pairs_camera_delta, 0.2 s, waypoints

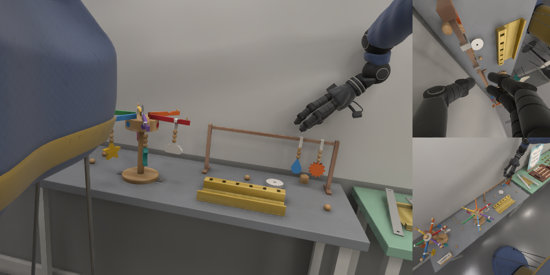R 322 -43 997, -75 61 25, -43 -16 -89, 24, tips 0 -24 176, 15 23 178, -15 22 178. Base. Camera 404, 9 -96 -26

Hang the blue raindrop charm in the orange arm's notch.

position x=-1 y=+2 z=+1 rotation rx=+0.2 ry=+0.0 rz=-0.1 grip=-1 thumb thumb_x=+0 thumb_y=+0 thumb_z=+0 index index_x=+0 index_y=+0 index_z=+0 middle middle_x=+0 middle_y=+0 middle_z=+0 | base forward=+0 left=+0 turn_left=+0.0
